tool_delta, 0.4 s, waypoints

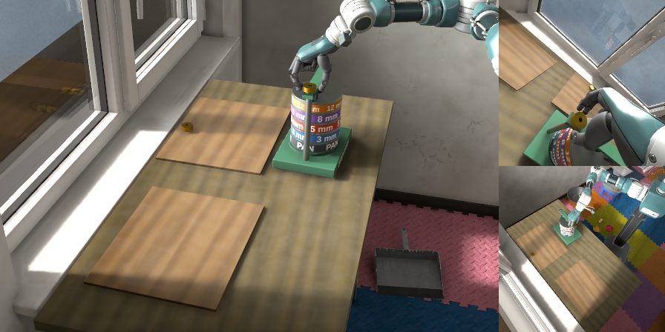R 160 793 1635, 1 100 1, -98 1 21, 41, tips 15 19 124, 24 74 125, 7 74 125, -10 41 66, -22 40 59. Base. Camera 1052, 0 54 84, 100 0 0

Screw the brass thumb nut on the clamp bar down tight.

R498502500499501415501t500500500i500500500m500501500r500500500l500500500 B500499500
